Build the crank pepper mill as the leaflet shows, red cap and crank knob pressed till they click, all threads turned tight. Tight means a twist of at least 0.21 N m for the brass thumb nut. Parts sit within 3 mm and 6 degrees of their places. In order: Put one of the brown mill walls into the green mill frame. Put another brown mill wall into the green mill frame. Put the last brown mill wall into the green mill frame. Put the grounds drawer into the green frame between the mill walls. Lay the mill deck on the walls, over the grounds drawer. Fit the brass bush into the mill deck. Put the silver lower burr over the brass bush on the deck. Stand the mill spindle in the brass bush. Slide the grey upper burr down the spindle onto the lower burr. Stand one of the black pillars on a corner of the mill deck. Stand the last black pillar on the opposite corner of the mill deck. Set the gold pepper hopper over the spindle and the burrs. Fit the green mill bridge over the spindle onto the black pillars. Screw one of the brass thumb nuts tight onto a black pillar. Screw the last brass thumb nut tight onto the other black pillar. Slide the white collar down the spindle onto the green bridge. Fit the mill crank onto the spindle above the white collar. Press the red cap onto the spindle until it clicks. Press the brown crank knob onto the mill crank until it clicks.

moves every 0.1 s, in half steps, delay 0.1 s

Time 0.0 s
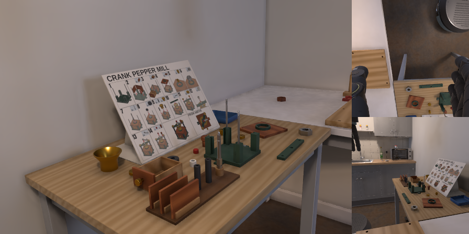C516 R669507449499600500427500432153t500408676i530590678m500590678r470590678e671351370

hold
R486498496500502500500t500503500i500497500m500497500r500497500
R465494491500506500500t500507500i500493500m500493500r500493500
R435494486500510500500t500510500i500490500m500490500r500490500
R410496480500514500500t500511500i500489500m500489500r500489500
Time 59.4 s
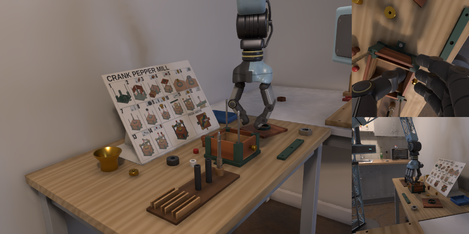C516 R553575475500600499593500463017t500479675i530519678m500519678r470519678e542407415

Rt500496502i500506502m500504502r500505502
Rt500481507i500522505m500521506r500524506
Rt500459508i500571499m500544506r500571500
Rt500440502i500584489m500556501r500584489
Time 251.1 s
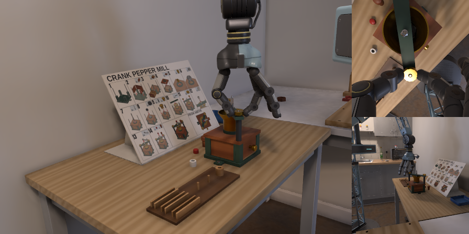C516 R538560453500600500600500491020t500477675i530594677m500520677r470594676e539391394

R500498500500502500500t500502499m500496499
R500496500t500499500m500501500
R500494500500500500500
R500484500500492500500t500499500
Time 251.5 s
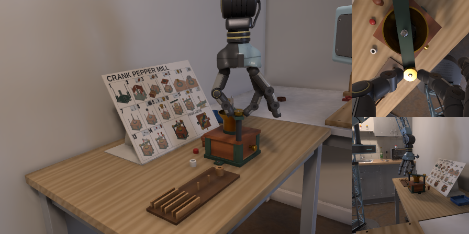C516 R538560453500600500600500490023t500476675i530594677m500522678r470594676e539391393

R500472500500478500500m500500499
R494468501500454500500t500496500m500503500
R488472504500432500500t500493500i500514493m500508500r500514493
R479476510500418500500i500517491r500517491
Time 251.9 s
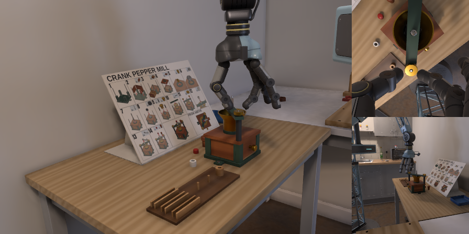C516 R537554453500600501598500521029t500473675i530596676m500525677r470596675e543386392

R474478514499410502500t500495500i500517490r500517490
R472484513499408502500i500515489m500503501r500516489
R468490515500410500500i500514489r500514490
R467504514500410500500i500511491r500511492
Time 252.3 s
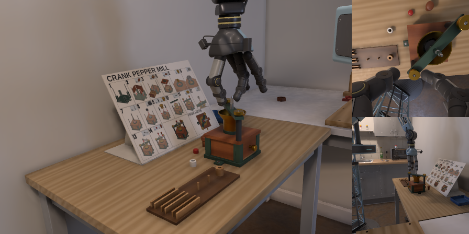C516 R531551456500600500564500577039t500468675i530617663m500531678r470618662e550384396

R465518513500408500500i500507494r500506495
R466532511500408500500
R461540508500410500500i500502499r500501499
R458552501499410502500r500503497
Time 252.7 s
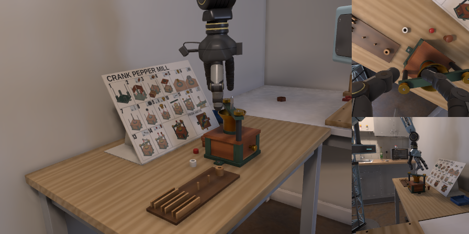C516 R524555458500600500510500600040t500468675i530624657m500531678r470622659e551386402

R455560499499410502500
R456566497499410502500
R457568493500408500500
R458570491502408501500
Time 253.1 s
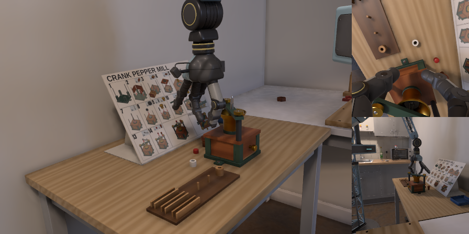C516 R515568458500600499446501584040t500468675i530625657m500531678r470622659e550396413

R460572492501412503500e481560540
R467568492501418503500e484558538
R474560495502426501500
R485546497500440500500
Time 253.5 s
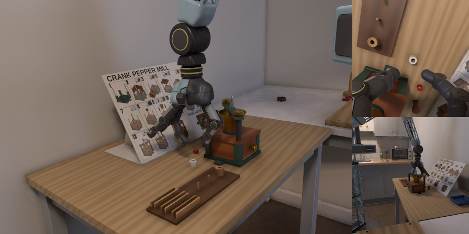C516 R506584456500600500404500529040t500468675i530625657m500531678r470622659e546411423

R492534497499456502500
R498520499501476503500
R500506500502492501500
hold
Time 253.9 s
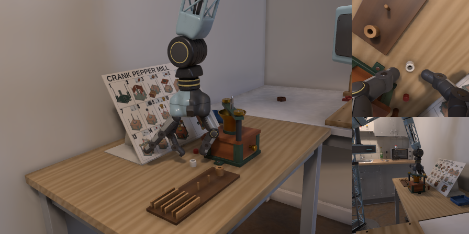C516 R505589456499600500400499508040t500468675i530625657m500531678r470622659e546415427

hold
R502512501t500501501m500498500r500502498
R502524501t500504501m500494500
R500532500
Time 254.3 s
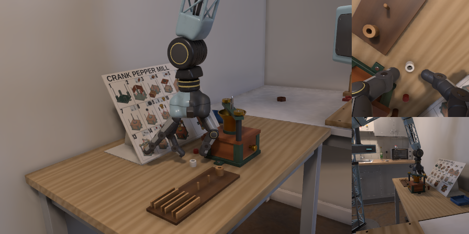C516 R505592456500600500400500509038t500469676i530625657m500529678r470622660e545417427

R500530500t500505500m500494500
R501522498t500506500m500494500
R501512498t500506500m500494500
R500504500t500506500m500494500
